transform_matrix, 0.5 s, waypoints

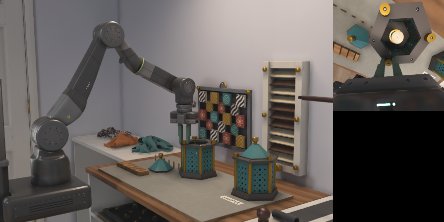R 599 -95 991, 0 0 -100, 58 -82 0, 20. Base. Camera -364 -1486 1325, 53 84 -12, 85 -53 -1
matrix: 0.818 0.575 -0.002 0.599 0.575 -0.818 -0.002 -0.095 -0.002 0.000 -1.000 0.991; gripper: 0.020
base: 0.000 0.000 0.000

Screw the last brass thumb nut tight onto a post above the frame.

matrix: 0.873 -0.487 -0.003 0.598 -0.487 -0.873 0.001 -0.095 -0.003 0.001 -1.000 0.991; gripper: 0.000
